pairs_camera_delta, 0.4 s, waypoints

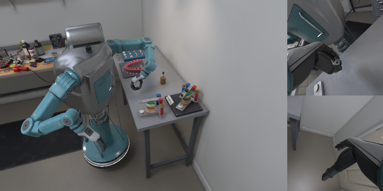R -270 273 1010, -4 74 67, 92 30 -26, 96, tips 15 -12 123, 21 106 124, 4 106 125. L -50 -60 1423, 3 76 65, 98 -16 14, 20, tips 16 -29 125, 24 -63 125, 7 -64 125. Base. Camera 963, -4 -76 -65

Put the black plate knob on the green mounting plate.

R: position x=+0 y=+0 z=-1 | L: position x=+48 y=+26 z=-96 rotation rx=-1.5 ry=-24.4 rz=-21.5 grip=-14 thumb thumb_x=+1 thumb_y=-13 thumb_z=-3 index index_x=-1 index_y=+6 index_z=-2 middle middle_x=+0 middle_y=+7 middle_z=-2 | base forward=+0 left=+0 turn_left=+0.0
